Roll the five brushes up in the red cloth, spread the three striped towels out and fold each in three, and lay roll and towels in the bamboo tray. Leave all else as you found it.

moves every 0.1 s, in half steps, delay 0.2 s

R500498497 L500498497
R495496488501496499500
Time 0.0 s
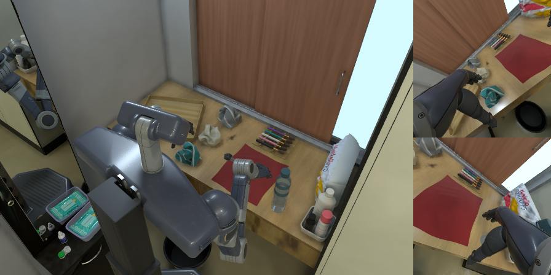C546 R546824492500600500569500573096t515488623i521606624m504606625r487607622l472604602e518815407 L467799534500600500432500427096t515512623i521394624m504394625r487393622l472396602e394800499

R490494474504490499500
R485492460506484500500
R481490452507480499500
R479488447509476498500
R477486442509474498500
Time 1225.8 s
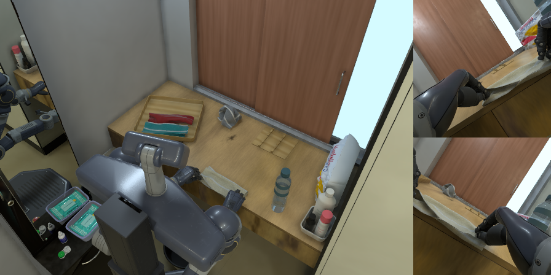C546 R525855494526570566537430561000t515543625i525549625m505553626r487547622l472549610e471831374 L483855522556571543450570449000t515451623i525455624m503450627r489454620l472451609e396831426

R501500499
hold
hold
R499496499493500504500 L502498496494498505500
R500494500484500509500t503520491i495490495m500494496r500503500l500503500 L502496493491496508500t503487493i495505497m501505496r499497500l499497501
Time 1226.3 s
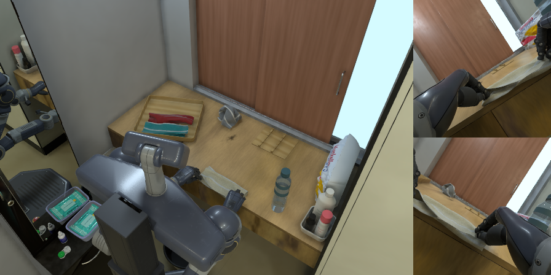C546 R526855494526570566537430561000t515543625i525549625m505553626r487547622l472549610e472831374 L483855522556571543450570449000t515451623i525455624m503450627r489454620l472451609e396831426

R500494500481500512500t501504497i497500499m499502498r500507500l499510501 L500490494491494508500t501503499i497496500m501497498r499490501l499491501
R499496499478500514500t501492500i497509500m499508499r500509500l499515501 L500494497487496512500t501515502i497487502m501490499r499484502l500491500
R499496499477500513500t502495500i499508500m500503499l501506499 L499496496488498514500t502519503i500487502m501490500r500488501l500489500
R497498497480498510500t503488501i498515500m500507500r500508500l501505499 L493498493t503521504i500488502m501491500r500493500l501494500
R497498497484498509500t501493500i499508500m500504500r500507500l501503499 L491498490t502513502i499493501m500497500l500495500
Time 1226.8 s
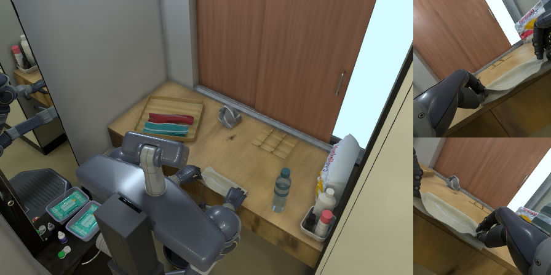C546 R525854494517584552544446572004t514538624i521555625m504558625r487556622l471561610e474834378 L483854521547580537445559441000t513459623i522446625m504441626r488441622l472441609e403831422

R494496497488500508500t500493500i500506500m500506500r500508500l500507500 L491498490t500504500i499496500m500498500r500497500l500496500
R496498496490500507500t500495500i500502500m500505500r500506500l500506500 L493496490i499496500m500498500r500496500l500496500
R496500496t500495500i500504500m500505500r500505500l500506500 L495496488r500497500
R496500496497500500500t500494500i500505500m500506500r500506500l500506500 L495496486t500501500i500497500m500498500r500497500l500497500
R495500494 L494494487t500502500
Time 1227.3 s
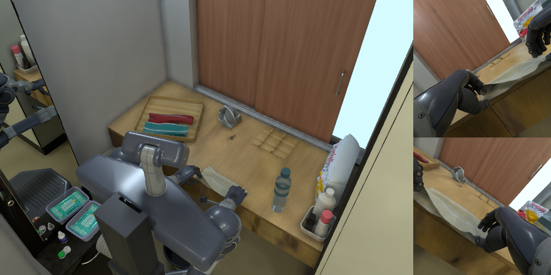C546 R524855493511590542546458578022t515528624i521565625m504566625r487566621l472568609e478836380 L481853518547581536445559441019t515470625i521437626m504436626r488436621l473434609e401829420

R495500494501500499500t500495500i500504500m500504500r500505500l500504500 L496496490500500497500t500503500i500497500m500498500r500497500l500497500
R493502495507500496500 L500498494503500494500
R493506495513500494500t500496500i500504500m500503500r500503500l500504500 L504498499506500495500t500503500i500496500m500497500r500497500l500497500
R494508497516500491500 L507500502504500496500
R496508496515500492500i500503500m500503500r500502500 L507502502504500496500t500503500i500497500m500497500r500498500l500497500
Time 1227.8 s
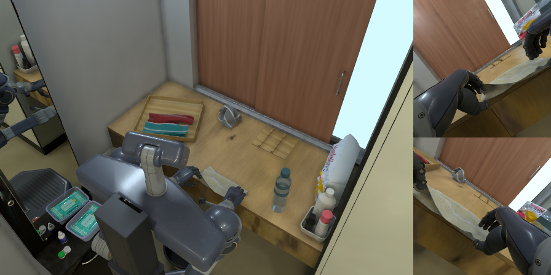C546 R523855492514588546545453576034t515522624i521571625m504571625r487572622l472574609e474834377 L481853516549578538447562442025t515473625i521433626m504433626r488432621l473430609e397828420

R497508497513500494500 L507504502
R497506497510500493500t500498500m500502500r500502500l500501500 L507508502501500499500t500503500i500498500m500498500r500498500l500498500
R497506497510502493500i500501500 L507510505501500499500t500502500
R499506499510502493500t500498500i500502500m500502500r500502500l500502500 L507508505503500497500t500502500i500498500m500498500r500498500l500498500
R497506500509500495500 L506508503
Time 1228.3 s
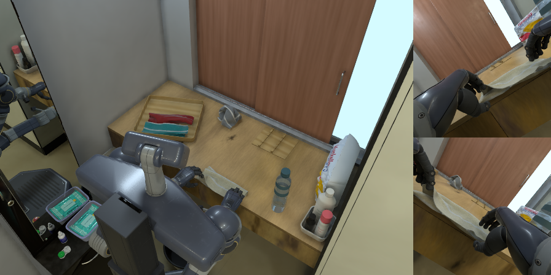C546 R522857492520580556541441569040t515519624i521574625m504575625r487575622l472577609e470830374 L483854517551576540448564443032t515477624i521430626m504430626r488429622l473427609e394829424

R499504499507500496500m500501500 L506508503r500499500
R499502499504500499500
hold
hold
hold
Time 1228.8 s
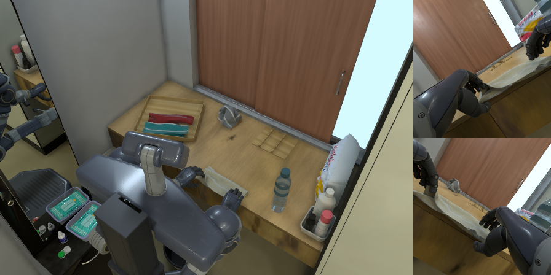C546 R522858492522577560540436566043t515518624i521576625m504576625r487576622l472578609e469829373 L484856518552575540449565444035t515478624i521428626m504428626r487428622l473426609e392830427

R500504497503500497500i500499500m500499500r500499500 L499500499
R500510497507500496500m501500500l500499500 L497500500497500503500
R499514499509500495500t501505500i500497500m500499500 L496500501496500504500
R500514497509500495500t500503500i500497500m500497500r500497500l500497500 L497500503497500506500
R500510497507500496500t500505500m500498500 L497502500497500506500
R500508500506500497500t501511498i500494499m500496499r500496500l500496500 L496500501496500504500
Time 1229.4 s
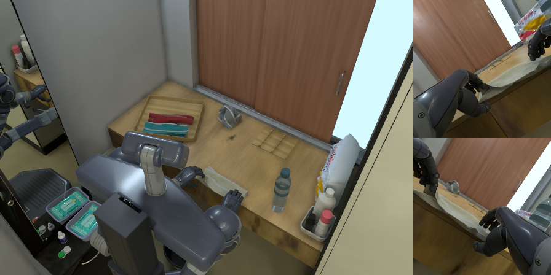C546 R522860492525573564538432563040t515520624i521574625m504575625r487575622l472577609e468829373 L483856518550577539447563443035t515478624i521428626m504428626r487428622l473426609e397830424

R500506500507500496500t500501500i500499500m500499500 L496500501496500504500
R503506500507500496500t500506499i500496500m500497500r500496500l500495500 L499500501497500503500
R501504499509500495500t499498501l500497500 L499500501499500501500
R499502496512500492500t500502501i500496500m500496500r500495500l501495500
R497500494515500492500i500497500m500496500
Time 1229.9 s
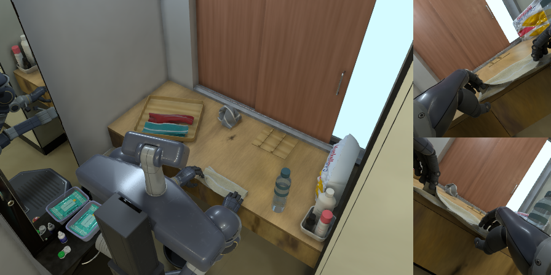C546 R522862492528567569535426558028t515527624i521570625m504571625r487570622l472571609e468829374 L483857519547580536445559441035t515478624i521428626m504428626r487428622l473426609e401830422

R497500494515500492500t500503500i500496500m500496500r500495500l500495500
R499498499509500495500t500503500i500496500m500496500
R500496500t500505500i500495500m500496500r500495500l500495500
Ri500495500m500496500r500495500l500494500
R499496499t500505500i500495500m500496500r500495500l500494500
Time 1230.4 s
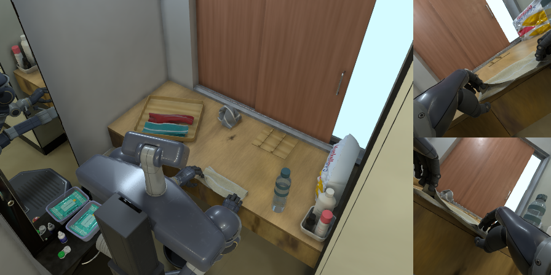C546 R522861491531558575530419550021t515529624i521564625m504566625r487564622l472566609e467829374 L482857519547580536445559441035t515478624i521428626m504428626r487428622l473426609e401831422

R500494500499500501500t500505500i500495500m500496500r500495500l500494500
R500494500496500504500t500505500i500495500m500496500r500494500l500494500 L499500499
R501494501491500505500t500505500i500495500m500495500r500494500l500494500 L494500503499500501500
R501494501491500505500t500505500i500494500m500495500r500494500l500494500 L488500505497500503500
R501496499494500503500t499506500i500494500m500495500r501493499l501494500 L485498508497500503500
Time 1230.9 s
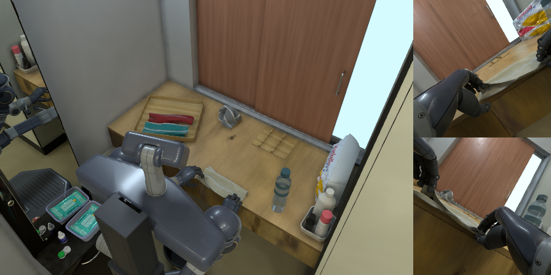C546 R522860492530560574532421552007t516536625i521557626m504559625r487557622l472556610e467829374 L482857519547581536445559441035t515478624i521428626m504428626r487428622l473426609e401831422

Rt499508499i500493499m500495500r501493499 L487500509497500503500
R501502499499500501500t499510499i500492498m500494500 L487500509497500503500
Rt500505498m500494499r500495499 L487500509497500503500
Ri500496499m500493499r500498499 L485498508
Rt500512497i499495498m500496498r501497498 L484498509
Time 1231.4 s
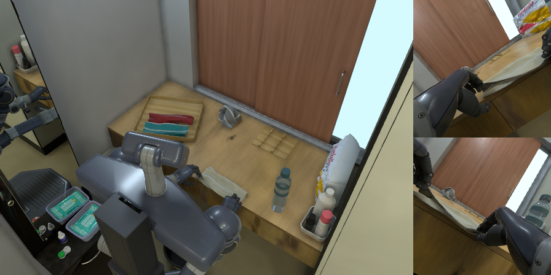C546 R522859492529564571533423555001t515537627i521552626m504554627r487552623l473549610e468829373 L478857522545583533443555439035t515478624i521428626m504428626r487428622l473426609e403831423

Rt501525493i499490496m500495497r501495498 L485498508
Rt502534488i498486494m501492495r501495498 L485498508i500501500
R501504499t503537485i498483493r501495498 L484496509i500501499m500501499
L487496509i500500499e508502500
Rm501491495r501495498 L488494508501500499500
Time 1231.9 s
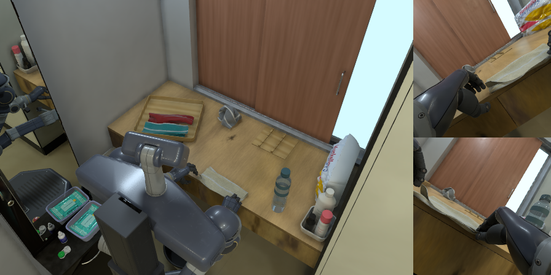C546 R522859492529564571533423555000t515539626i520551626m504553626r487550622l473549610e468829373 L474856524545583533443555439035t515478624i521429626m504428626r487428622l473426609e402832423

L493490504503500497500i500499500m500499500
L494488503503500497500
Rm500490495 L496488504503500497500
L497494503
hold
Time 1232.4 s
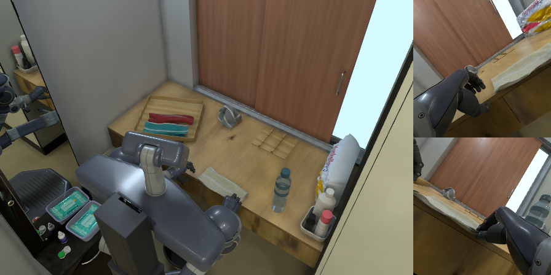C546 R522859492529564571533423555000t515540626i522552626m505554626r487550622l473549610e468829373 L472854526546582535444557440035t515478624i521428625m504428625r487428622l473426609e403832423

hold
hold
L513504491504500496500t500502500i500498500m500498500r500498500l500498500
L526508481509500492500t500504500i500497500m500497500r500496500l500497500
L531510480509500492500r500497500l500497500
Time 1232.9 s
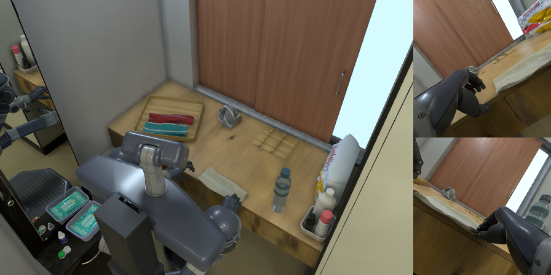C546 R522859492529564571533423555000t515540626i522552626m504554626r487550622l473549610e468829373 L472854526548580536445559441035t515478624i521428625m504428625r487428622l473425609e402831423

L529510482507500493500t500503500i500497500m500497500r500497500l500497500
L529512482506500495500
L529514482504500496500t500502500i500498500m500498500r500498500l500498500
L529512482
L528510483501500499500t501500500i500501500m500501500r500501500l500501500
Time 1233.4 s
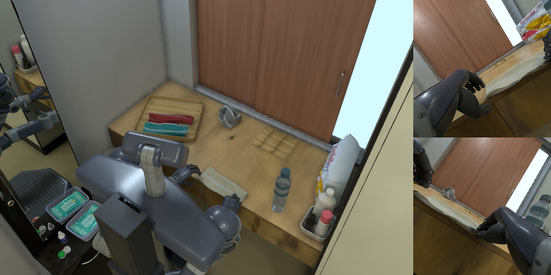C546 R522859492529564571533423555000t515540626i522552626m504554626r487549622l473549610e468829373 L481857521552575541449566445044t515482624i521424625m504424625r487423622l473421609e397830423

L519510491503500497500i500501500r500501500l500501500
L508510500504500496500t500498500i500502500m500502500r500502500l500502500
L503510503t500494499i500502500m500501500
L503510503503500497500t500497500i500503500m500503500r500503500l500502500
L503508503503500497500t500495499i500502500m500501500l500503500
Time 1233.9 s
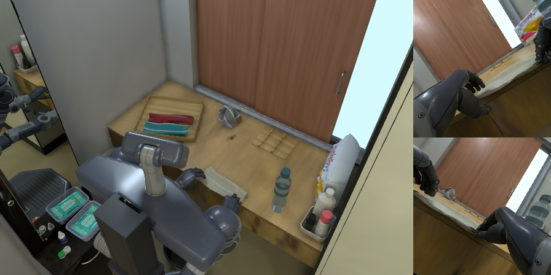C546 R522859492529564571533423555000t515540626i522552626m504554626r487549622l473549610e468829373 L485860519554572543451569447041t515481624i521425625m504425625r487424622l473422609e400830422

L503504503t501489498i500505499m500503499r500504500l500505500
L503504503501500499500t500501500i500499500m500499500r500505500l500505500
L503504503t500495500i500503500m500502500r500505500l500505500
L501504499504500496500t499502501i500501501m500502501r500502500l500502500
L499502496507500493500t500498501i500503501m500504501r500502500l500502500
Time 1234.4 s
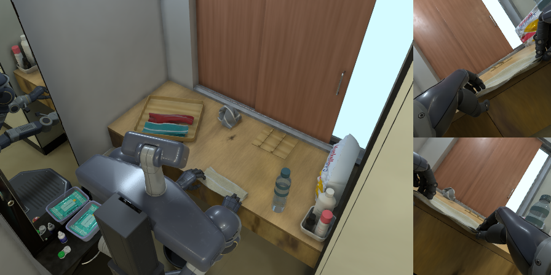C546 R522859492529564571533423555000t515540626i522552626m504554626r487549622l473549610e468829373 L486861520555570544452571448033t515475624i521428625m504427625r487430622l473429609e404831421

L496502496509500492500i500504500m500504500
L496502496509500492500t500498500i500502500m500501500r500504500l500503500
L496500496509500492500t501489497i500506498m500503499r500505500l500505500
L496500496507500493500t500497500i500504500m500505500r500503500l500503500
L497500494507502493500e504500499
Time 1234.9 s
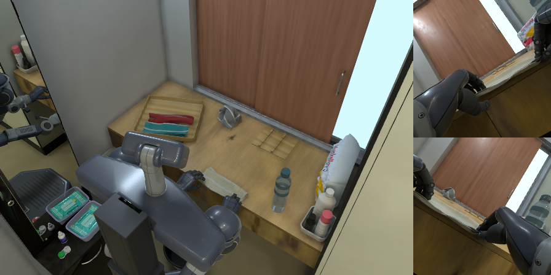C546 R522859492529564571533423555000t515540626i522552626m504554626r487549622l473549610e468829373 L485862519560563549457577453026t515472624i521432625m504431625r487434622l473431609e410830417

L499500496507500493500t499502501i500499501m500499500r500501500l500502500
L499496499501500499500t500491498i500504499m500502499r500503500l500504500
L500492500496500504500t500496500i500505500m500505500r500505500l500505500e483500502
L500492500496500504500m500504500r500505500l500505500e480500505
L501494501496500504500t500500501i500503500m500504500r500505500l500505500
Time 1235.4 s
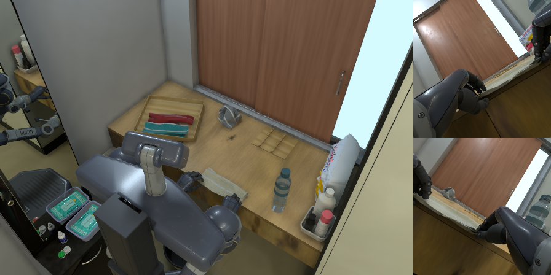C546 R522859492529564571533423555000t515540626i522552626m504554626r487549622l473549610e468829373 L484861519562559552460581457014t515465623i521437625m504435625r488438622l473436609e412829416

L501494501494500505500t500498500i500505500m500505500r500505500l500505500
L501496501494500505500t500497500r500505500l500505500
Lt500496500i500504500m500504500r500505500l500505500
Li500505500m500505500r500505500l500506500
Lt500496500i500505500r500505500l500506500
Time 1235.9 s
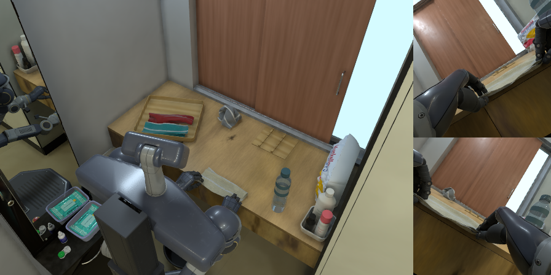C546 R522859492529564571533423555000t515540626i522552626m504554626r487549622l473549610e468829373 L484860519559564549456577453005t515463624i521444626m504443625r487446622l473445610e407829418

Lt500495500i500506500m500505500r500505500
Lt500493499i500508498m500506499
Lt500493499i499505498m500507499
Lt500496499i499503499m500507499
Lt500490497i499506498m500503498
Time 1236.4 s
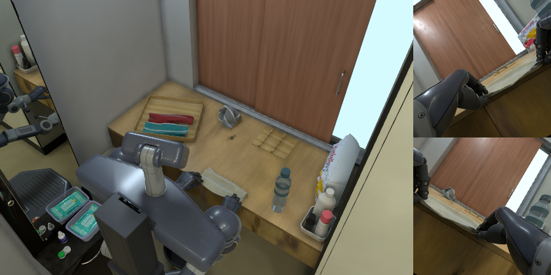C546 R522859492529564571533423555000t515540626i522552626m504554626r487549622l473549610e468829373 L484859519560564549457577453002t515463626i522447626m504446627r487451622l473451610e407829418

Lt502480493i499512496m500506496
Lt503471488i498517493m501508495
Lt503469486i498518492m501509495
Lt504470487
L501504501i502518493
Lt504471487
hold
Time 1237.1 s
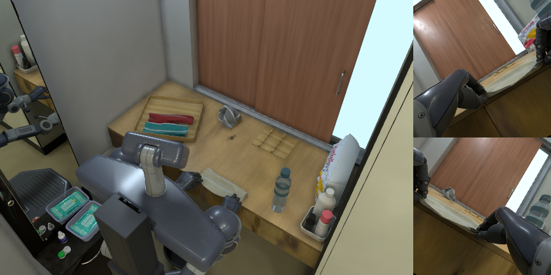C546 R522859492529564571533423555000t515540626i522552626m504554626r487549622l473549610e468829373 L484859519560564549457577453000t514460625i517446626m504447626r487452622l473451610e407829418

L500504500
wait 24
R504490502 L503488503
R504476504 L504474504
R507464507 L505464506
R508460509 L507460507
R509454510 L508458512500500503500
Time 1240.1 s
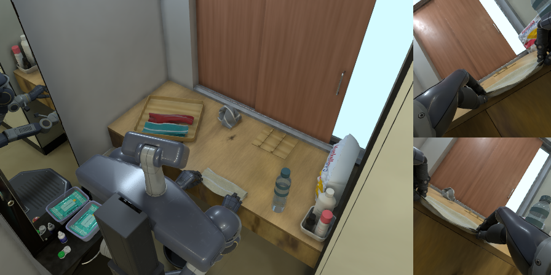C546 R523856492529564571533424555000t515540626i522552626m504553626r488546621l473549610e468829373 L485855520559564549456576453000t513460625i517447626m504447626r487452622l473451610e404830419

R511454512499502501500 L511456515497500503500
R511460515 L512460513497502503500
R511466515 L512462513500502500500
R509468513499502501500 L512462513e510512518
R513466515 L515464516499500501500e543516499
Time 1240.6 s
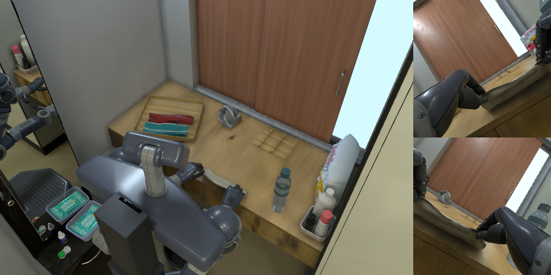C546 R525845496529565570534424556000t515541626i522552626m504553626r488545620l473549610e469830375 L487846523558566547454575452000t513460625i517447626m504447626r487452622l473451610e394832429

R519462521497500500500 L517464522
R520466528497500500500 L520468531497500503500
R521474532499502501500 L521476532
R514484522 L513484523
hold
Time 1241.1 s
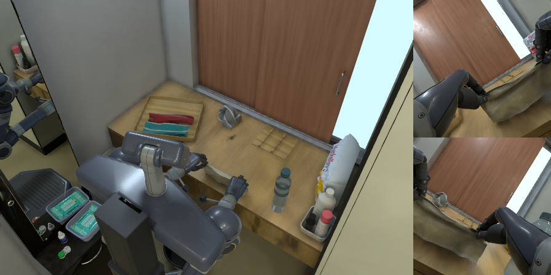C546 R530835502529567568535426557000t515541626i522552626m504553626r488545620l473549610e474835385 L492835530558567546453574451000t513460625i517447626m504447626r487452622l473451610e407838434

hold
L499498496
hold
R500500500
hold
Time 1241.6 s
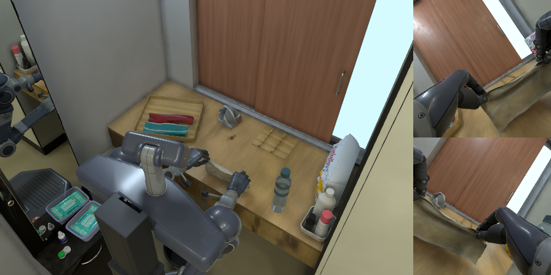C546 R531834504529567568536426557000t515541626i522552626m504553626r488545620l473549610e475836386 L494834532558567546453574451000t513460625i517447626m504447626r487452622l473451610e408838436

L499500499
L499500499
hold
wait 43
Re510504496
Re522508491
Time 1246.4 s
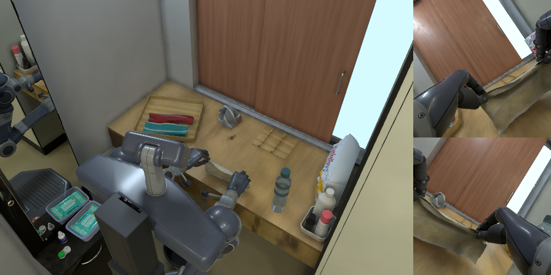C546 R531834505529567568536426557000t515541626i522552626m504553626r488545620l473549610e475836386 L494834532558567546453574451000t513460625i517446626m504447626r487452622l473451610e408838436

Re529510490
Re529508490
Re529508490
Re532508490
Re536510492 L500498500
